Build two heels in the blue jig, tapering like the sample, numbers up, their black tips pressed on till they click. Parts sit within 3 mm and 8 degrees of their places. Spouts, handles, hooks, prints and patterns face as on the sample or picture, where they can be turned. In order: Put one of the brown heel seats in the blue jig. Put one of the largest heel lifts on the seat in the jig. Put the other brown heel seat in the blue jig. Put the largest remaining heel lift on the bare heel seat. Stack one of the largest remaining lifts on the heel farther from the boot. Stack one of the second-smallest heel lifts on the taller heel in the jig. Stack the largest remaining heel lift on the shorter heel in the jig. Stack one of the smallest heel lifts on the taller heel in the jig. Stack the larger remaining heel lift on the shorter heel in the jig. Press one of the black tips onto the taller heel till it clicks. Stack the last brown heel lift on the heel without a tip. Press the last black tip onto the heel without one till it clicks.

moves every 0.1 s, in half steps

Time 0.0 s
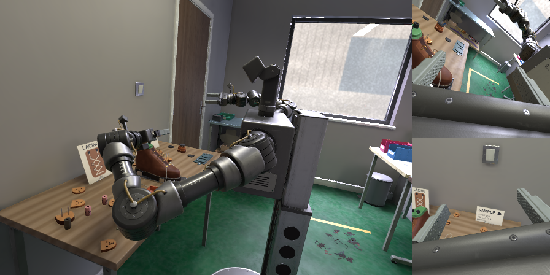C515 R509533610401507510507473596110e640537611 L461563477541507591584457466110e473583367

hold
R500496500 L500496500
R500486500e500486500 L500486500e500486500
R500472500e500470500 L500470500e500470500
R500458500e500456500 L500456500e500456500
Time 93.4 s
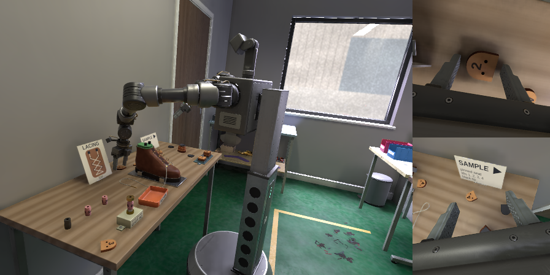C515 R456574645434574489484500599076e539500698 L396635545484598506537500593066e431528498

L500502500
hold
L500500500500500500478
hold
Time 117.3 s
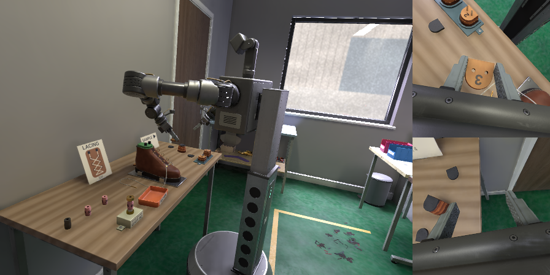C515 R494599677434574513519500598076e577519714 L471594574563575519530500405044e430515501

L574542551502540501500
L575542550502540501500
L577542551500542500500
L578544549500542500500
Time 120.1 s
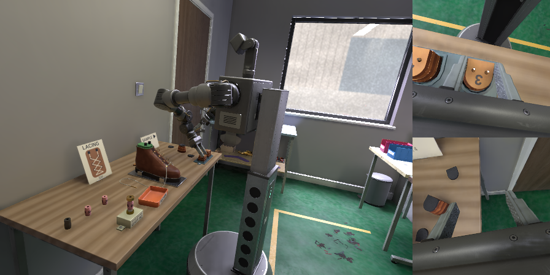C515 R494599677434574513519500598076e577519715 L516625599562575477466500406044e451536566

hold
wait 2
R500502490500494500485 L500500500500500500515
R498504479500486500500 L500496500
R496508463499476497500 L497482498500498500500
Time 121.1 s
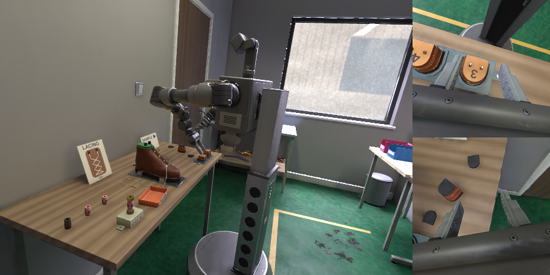C515 R493602665434575495492500600061e576522714 L512619598561577484475500403059e445532559

R497518437499458497500 L451490486500462510512e458488424
R495518441499460497500 L449494486500460510500
R497518442499460497500 L447496485500460510500
R499522438501460498500 L447498485500460510500
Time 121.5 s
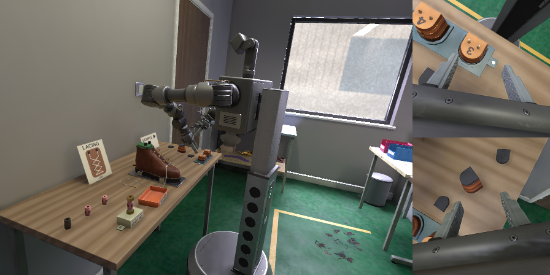C515 R493606653440576477465500594061e571525713 L502617595558582501502500400071e438531544

R499522441501460498500 L447498485499460512500
R499524441501460498500 L447498485499460512500
R498524443499460497500 L447498485498460510500
R498526443501460498500 L447500485496460509500
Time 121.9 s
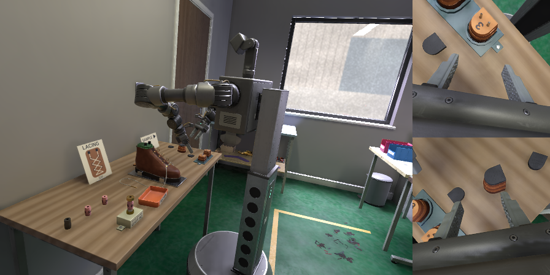C515 R492610641449577463441500580061e564528711 L491617592549586515529500404071e433530531

R499526441501460498500e444510478 L445500484495460511500
R502532441501460498500e443510477 L445500481495460511500
R500536444501460498500 L447500482496462509500
R500544447501462498500 L447502482494462508500
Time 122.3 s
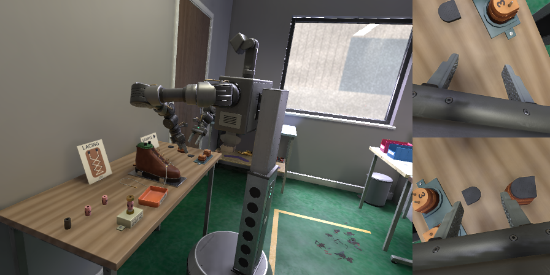C515 R492617630462578451421500561061e553530707 L481617589538589524554500416071e431529521

R500544451501464498500 L447502482493460510500
R503540461501472498500 L445502481492460509500
R501528474500482500500 L446502480493460507500
R502514487500492500500 L448502481493460507500
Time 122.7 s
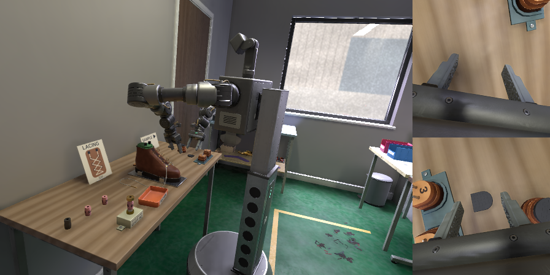C515 R492624622473579445410500544061e544535701 L470617585526592528574500433071e430528514

L448504481492460509500e498488479
L445504481490460508500e499488487
L443506480489460505500e500488490
L446506480491460503500
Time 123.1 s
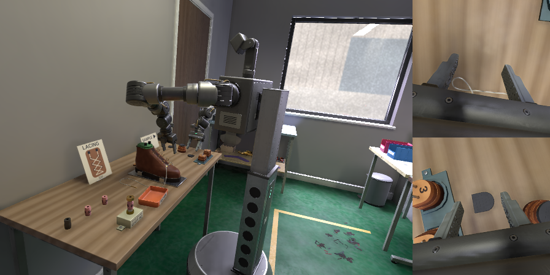C515 R492625621473579445410500543061e544535701 L459618582514595528590500456071e430526510

L447508478489460505500
L447506478489460505500
L447506478491460503500
L447508478489462502500
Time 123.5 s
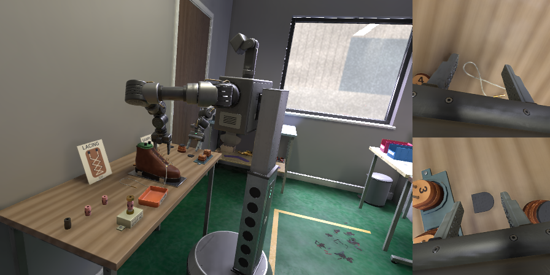C515 R492625621473579445410500544061e544535701 L450619578506597525598500479071e430525508

L447510478489460502500
L448510476487460501500
L448510476490460500500
L448508476488460499500
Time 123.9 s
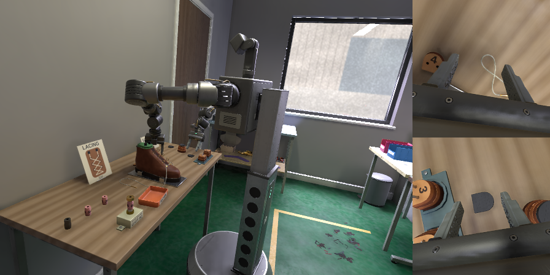C515 R492625621473579445410500544061e544535701 L438621573499599517600500509071e430525507

L450510477490460498500
L452510479490462498500
L450512477490462498500
L450510477490460498500
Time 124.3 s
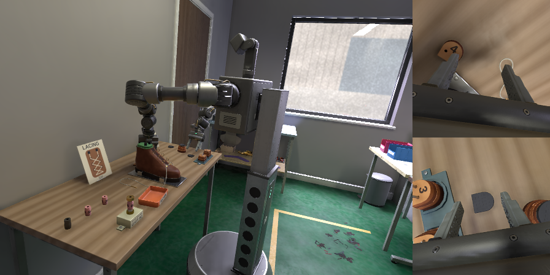C515 R492625621473579445410500544061e544535701 L429623568497600509594499535071e430525508

L450512477491460496500
L453512477491462496500
L456510479491464496500
L467506484492472497500e501500513
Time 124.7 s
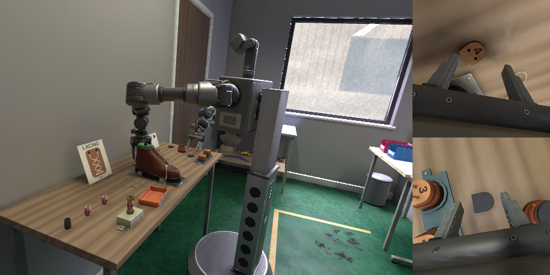C515 R492625621473579445410500544061e544535701 L419626564499600502581500559071e430527510

L478504490495480497500e500500510
L489502495e500498507
hold
hold
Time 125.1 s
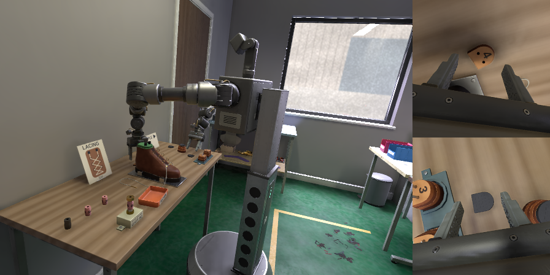C515 R492625621473579445410500544061e544535701 L416626563500600500576500566071e430527512

hold
hold
R496514492500498500500
R493528485
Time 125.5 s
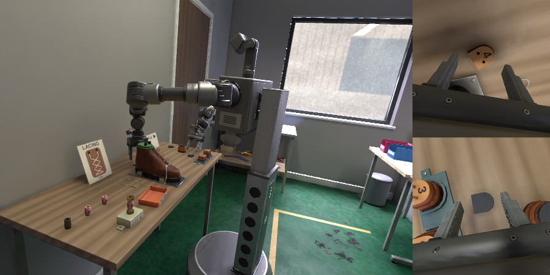C515 R492626621474579444410500543061e543536701 L416626562500600500576500565071e430527512

R491538482
R493536485
R496530492
R499522497 L500500500
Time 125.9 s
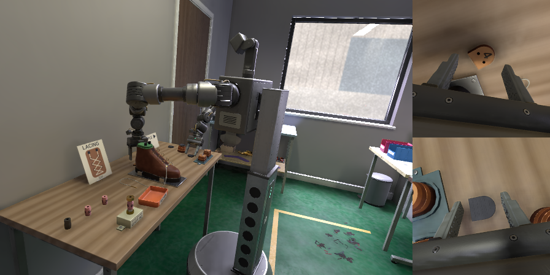C515 R491633618474579444410500543061e541542698 L416626562500600500576500565071e430527511

hold
hold
hold
R500500500502500501477
hold
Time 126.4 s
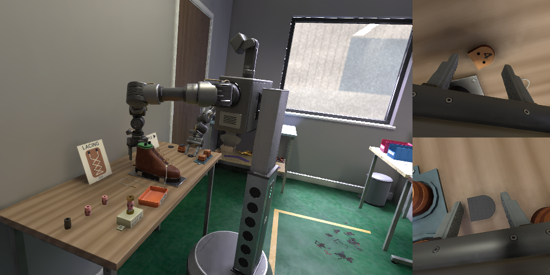C515 R491634618474579445410500543061e541543697 L416626562500600500576500565071e430527512

R500500500500500500500
hold
hold
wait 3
R504482501500500500490
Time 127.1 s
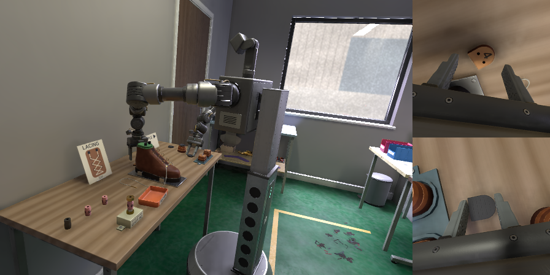C515 R491634618474579445410500543042e541543697 L416626562500600500576500565071e430527512

R512460504
R531436514500498500500
R556424524500494500500e543436540
R578426535500492500500
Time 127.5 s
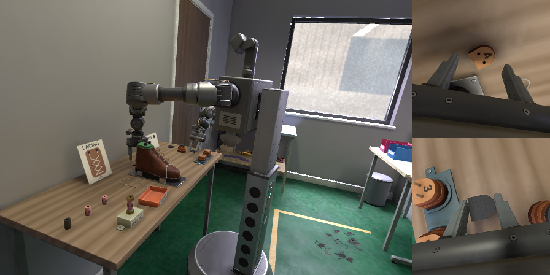C515 R496623621474579444409500542042e546535702 L416626562500600500576500565071e430527512

R592440539500490500500
R600464542498490499500
R600488542498490499500e606500537
R579502533498492499500e588514524
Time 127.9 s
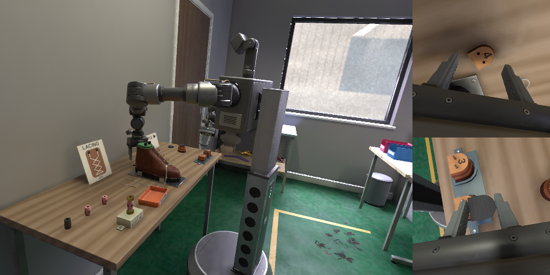C515 R515615629478579443407500536042e563528711 L416626562500600500576500565071e430527512

R556506524e565510516
R528506512
hold
hold
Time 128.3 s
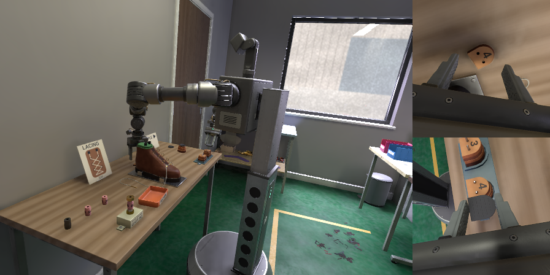C515 R522616632479579442406500534042e572530713 L416626563500600500576500565071e430527512

hold
hold
R497500486 L500514500500498500500
R493500471 L500530500
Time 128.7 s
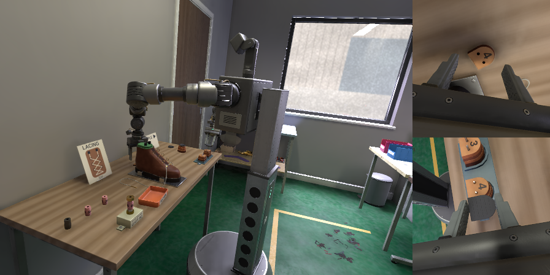C515 R522616631479579442406500534042e571530713 L416627563500600500575500566071e430527512

R491500457 L498542499
R488502455 L498538499
R490508462 L500528500
R494512474 L502520501500500500476
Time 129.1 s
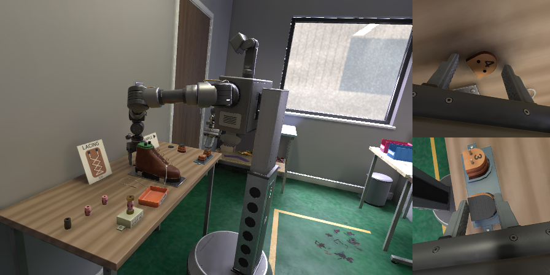C515 R520617623479579442406500534042e564533710 L416634562500600500575500566071e431532513

R499516487
R501514496 L500504500
R500514500 L500500500
R500512500
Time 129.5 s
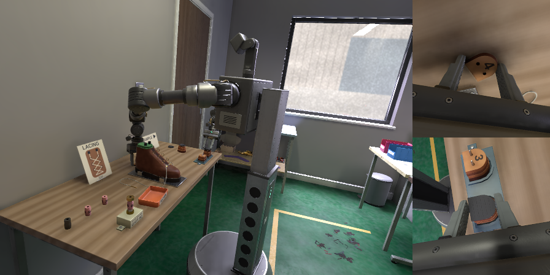C515 R519620621479579442406500534042e562536709 L416636563500600500575500566051e431533514

R500512500
R499512497
R499514497
R498518496
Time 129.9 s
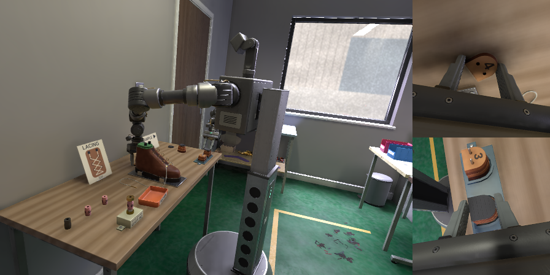C515 R519621621479579442406500534042e562537709 L416636562500600500575500566051e431533514

R498524496e489512495
R499528494
hold
hold
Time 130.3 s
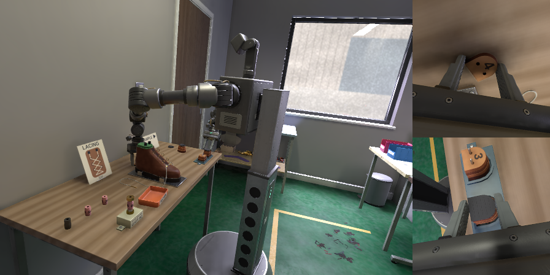C515 R519621621478578441406500534042e562536709 L416636562500600500575500566051e431533514

R498520496
R499512497
R500504500
R502500501
R502498501
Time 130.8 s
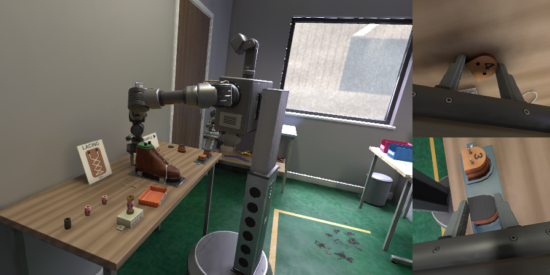C515 R519621621479578442406500534042e562536709 L416636562500600500575500566051e431533513

hold
hold
hold
hold
R500494500
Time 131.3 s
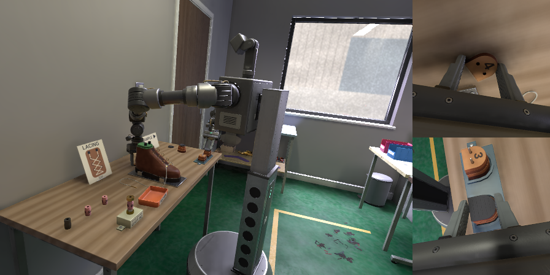C515 R520621621479579442406500534042e562536709 L416636562500600500575500566051e431533514

R500492500
R500492500
hold
hold
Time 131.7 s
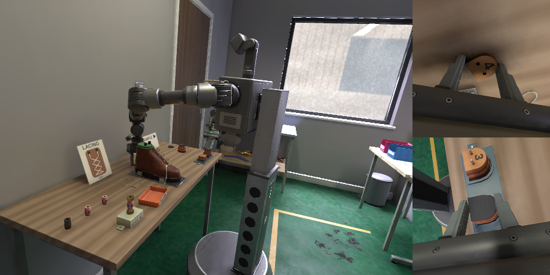C515 R520620621479579442406500534042e562535709 L416636562500600500575500566051e431533514

hold
R500504500500500500507 L503482502500498500490
R500510500 L510462510500494500500
L529450528500484500500
R502504501500500500514 L554456545500474500500
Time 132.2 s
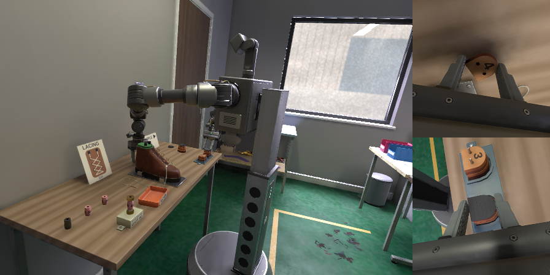C515 R519621621479579442406500534042e562536709 L418630564500600500572500569050e431530513

R502500501 L573464560500464500500
R499498502 L579470565500460500500e504494547
R496482502502502501500 L582476564498458499500e507496561
R488466506503506499500 L583476563500456500500e508488562
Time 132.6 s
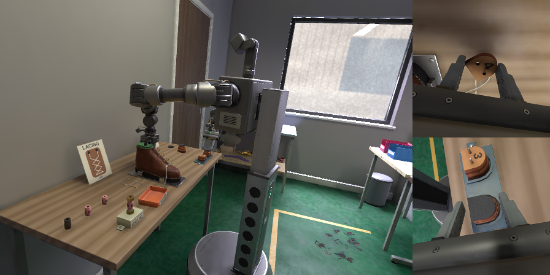C515 R519620622479579442406500534056e562535709 L433623577500600500552500586050e431529522

R470462516504516498500 L586480555500456500500e510484566
R448468525505526496500 L588480552500458500500e513486562
R434480535507534497500 L590484546498458499500e516484567
R425486541508538496500 L592486542501458498500e517486563
